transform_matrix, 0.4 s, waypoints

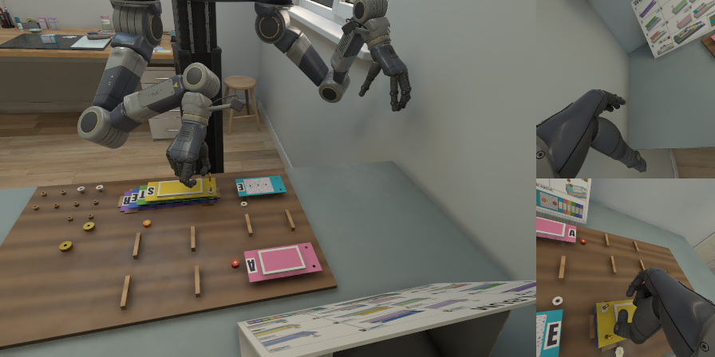R 469 -179 875, 10 9 -99, 66 -75 0, 14, tips 18 27 106, 18 67 107, 7 44 74, -10 40 66, -21 39 59. L 495 338 1032, 4 1 -100, -99 -10 -4, 96, tips 15 12 123, 21 -106 124, 4 -106 125, -13 -107 122, -28 -104 102. Base. Camera 1000 -305 1311, -67 41 -62, 47 88 8
right matrix: 0.741 0.663 0.105 0.469 0.657 -0.749 0.091 -0.179 0.139 0.001 -0.990 0.875; gripper: 0.014; thumb: 0.018 0.027 0.106; index: 0.018 0.067 0.107; middle: 0.007 0.044 0.074; ring: -0.010 0.040 0.066; little: -0.021 0.039 0.059
left matrix: 0.104 -0.994 0.038 0.495 -0.995 -0.104 0.008 0.338 -0.004 -0.039 -0.999 1.032; gripper: 0.096; thumb: 0.015 0.012 0.123; index: 0.021 -0.106 0.124; middle: 0.004 -0.106 0.125; ring: -0.013 -0.107 0.122; little: -0.028 -0.104 0.102
base: 0.000 0.000 0.000

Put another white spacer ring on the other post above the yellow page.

right matrix: 0.895 0.427 0.128 0.390 0.424 -0.904 0.056 -0.315 0.140 0.004 -0.990 0.877; thumb: 0.018 0.027 0.107; index: 0.017 0.068 0.107; ring: -0.010 0.040 0.065
left matrix: 0.104 -0.994 0.038 0.495 -0.995 -0.104 0.009 0.337 -0.005 -0.039 -0.999 1.033
